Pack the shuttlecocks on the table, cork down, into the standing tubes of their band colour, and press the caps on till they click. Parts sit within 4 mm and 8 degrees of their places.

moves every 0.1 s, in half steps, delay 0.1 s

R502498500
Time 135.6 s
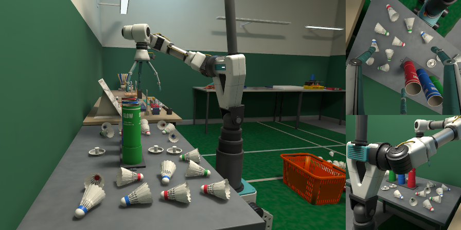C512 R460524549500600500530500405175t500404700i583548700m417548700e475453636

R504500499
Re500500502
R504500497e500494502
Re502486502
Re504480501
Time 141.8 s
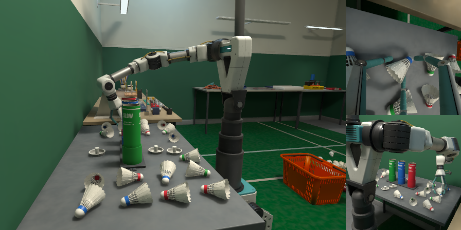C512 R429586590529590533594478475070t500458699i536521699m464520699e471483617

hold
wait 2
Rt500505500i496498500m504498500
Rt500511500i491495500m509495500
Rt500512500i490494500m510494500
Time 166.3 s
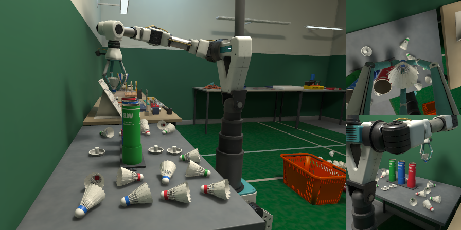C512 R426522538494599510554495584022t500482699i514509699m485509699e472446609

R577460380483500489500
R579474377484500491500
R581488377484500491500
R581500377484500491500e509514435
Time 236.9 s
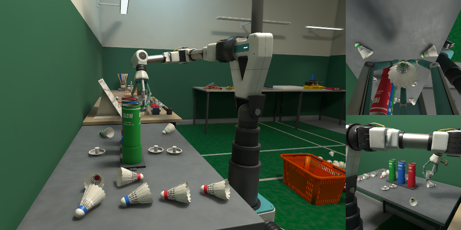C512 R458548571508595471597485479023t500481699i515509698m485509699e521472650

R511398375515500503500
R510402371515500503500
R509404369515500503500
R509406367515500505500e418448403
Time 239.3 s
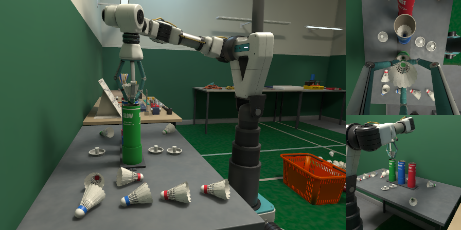C512 R461527462496599513597507477023t500482699i515509698m485509699e485452539

R504502497500500500500
hold
hold
hold
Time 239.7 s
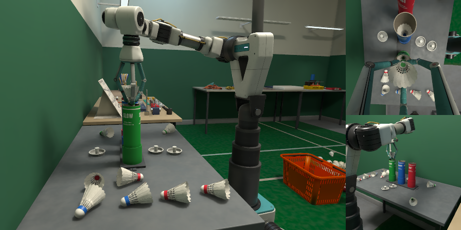C512 R461528462496599513597507477023t500482699i515509698m485509699e485453539

R502500500493500497500t500501500i499499500m502499500
R502502502485500495500t500501500i500500501m500500501
R502504502478500494500t500499500i501501500m499500500
R503504504478500494500t500498500i501501500m498501500e483514555
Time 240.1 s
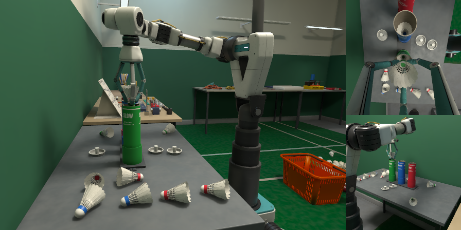C512 R461528461498600509597505476024t500481699i516509699m485509699e485453541

R502502502483500495500t500497500i502501499m498501499
Rt500497500i503501500m497502500
Rt500492500i508505500m492505500
Rt500487500i513507501m487507501
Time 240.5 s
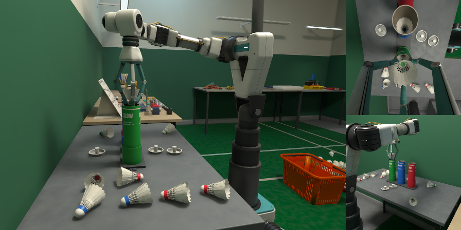C512 R462529461500600500597500476030t500478699i518510699m482511699e482455548

R504496499t500483500i516509500m484509500
R504492499t500483500i515509500m485508500
R502482500t500489500i510506500
R500472502m495503500
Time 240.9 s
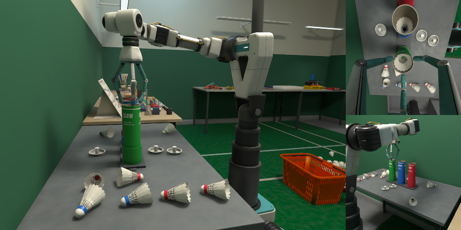C512 R462529461500600500597500476071t500457699i536521699m464521699e482455548

R486468523500502502500
R472470551503504505500
R452474584504508509500
R440476606504510511500
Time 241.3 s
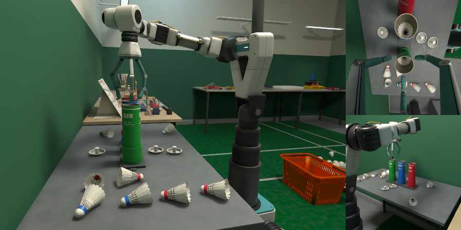C512 R459524465499600501597502475077t500455699i539523699m461523699e482452551

R431478621504510511500
R430478625504510511500
R429482627506512511500
R428486625507512513500e505482591
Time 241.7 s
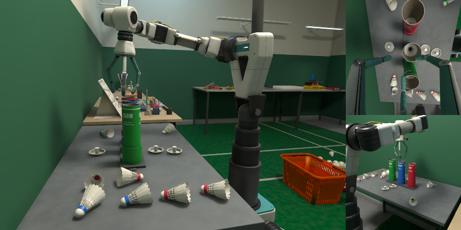C512 R448521484493600503595508470077t500455699i539523699m461523699e481450565

R428494625507512513500
R426504626507512513500
R428516625507512513500
R428530623506510511500
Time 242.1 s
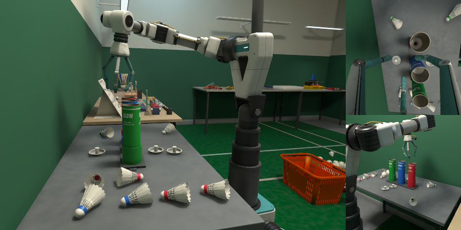C512 R436521504486599507592515464077t500455699i539523699m461523699e482447579

R433546618507510513500
R434562614507510513500
R440576606505512513500
R443590598505512513500
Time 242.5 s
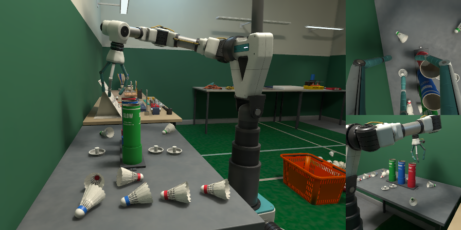C512 R425528523481598511589522460077t500455699i539523699m461523699e483450591

R449602590505512513500
R454612583507512513500
R457618576507512513500e501550524
R460620572507512513500e499552516
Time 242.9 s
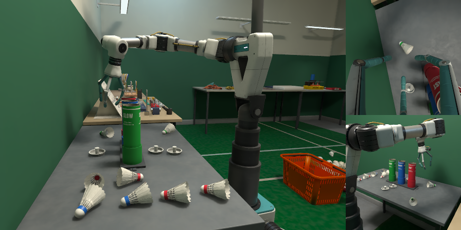C512 R416544537475596515585529455077t500455699i539523699m461523699e484457599

R464618565505510513500e498550511
R471614555504508511500
R478604543504508509500
R486588530
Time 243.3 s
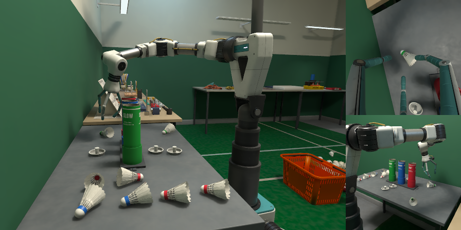C512 R410562547471594519580535451077t500455699i539523699m461523699e484464601

R493560516501504506500
hold
hold
R502500500
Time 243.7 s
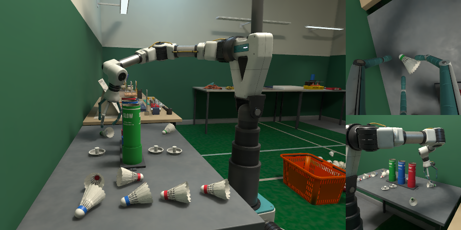C512 R408572550469593520578537450077t500455699i539523699m461523699e483470600

hold
hold
R502526500t500503500i498499500m502499500
R502552500i496498500m504498500
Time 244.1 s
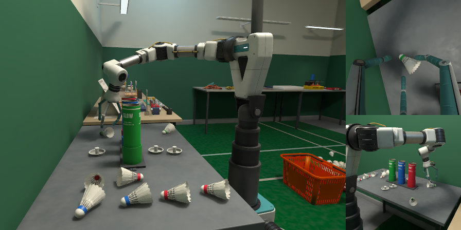C512 R408572551468593520578538450077t500455699i539523699m461523699e483470600

R502570500t500506499i492496499m508495499
R502568498t500501500i499499500m501499500
R502550498
R502534500
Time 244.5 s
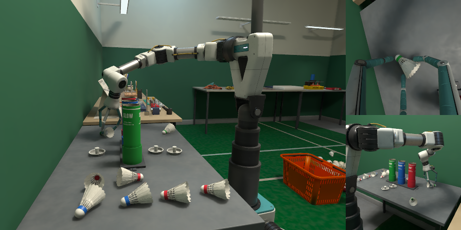C512 R408582551469593520578537450067t500459699i534520699m466520699e483475598

hold
hold
hold
hold
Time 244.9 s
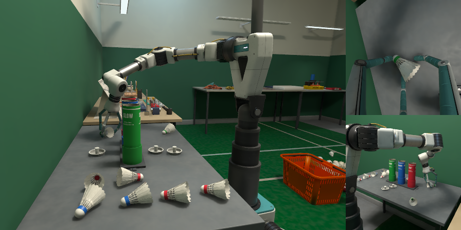C512 R408586551468593520578537450071t500458699i536521699m464521699e483477597

Rt500503500i498499500m502499500
Rt500508500i493496500m507496500
Rt500512500i490494500m510494500
Rt500512500i490494500m510494500
Rt500512500i490494500m510494500
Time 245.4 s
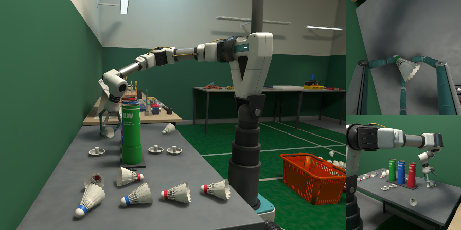C512 R408586551468593520578537450052t500468699i529516699m472516699e483477597

Rt500507500i490494500m510494500
Rt500501499i498499499m502499499
R504500499t500502499i496499498m504499498
R504498499t500503499i499500499m501500499
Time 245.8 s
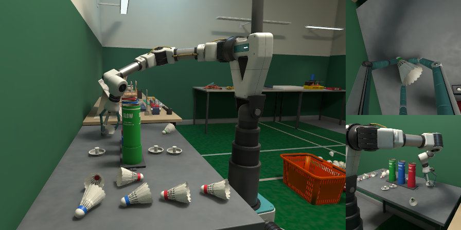C512 R408586551468593520578538450036t500474699i521512699m479512699e483477597

R504482497t500506499i494497499m506497499
R504462497
R505434493500498498500t500502500i497498500m503498500
R508410488499494494500t500502500i498499500m502499500
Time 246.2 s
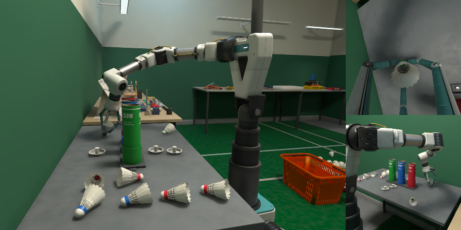C512 R408583550468593520578538450026t500480698i517509698m484509698e483476598

R514386479500488490500e505446515
R521368471499482486500t500503500e505440513
R526360460499478484500i498499500m502499500e506436509
R533358450497476484500m503498500
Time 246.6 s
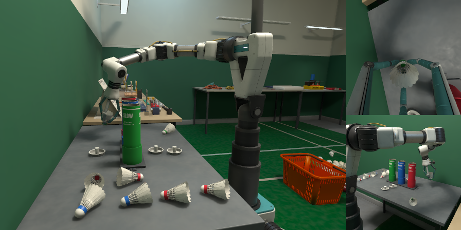C512 R410567547472594517583533455025t500481698i516509698m484510698e483469600

R537362443497476484500t500502500i497498499
R540366437496476482500t500503500i496498499m504497499
R543370430498476482500
R547376423498476482500t500504499
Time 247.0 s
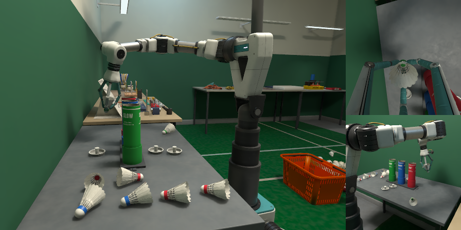C512 R416546538478597512590525465023t500482699i515509698m485509699e484460600

R552382416498476482500
R556390409496476482500m505497498
R561402399496476482500i496497499
R565414392497476484500
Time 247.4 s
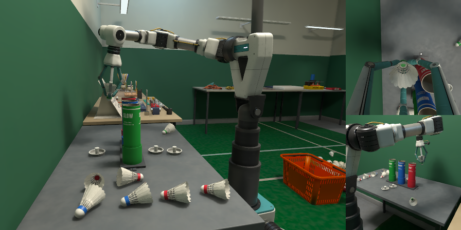C512 R423528525486599509596516477023t500482699i515509698m485509699e483453594

R570428385499476484500
R574442382499476484500e493478416
R577454378496474482500e493482409
R578466375496476482500e495492409
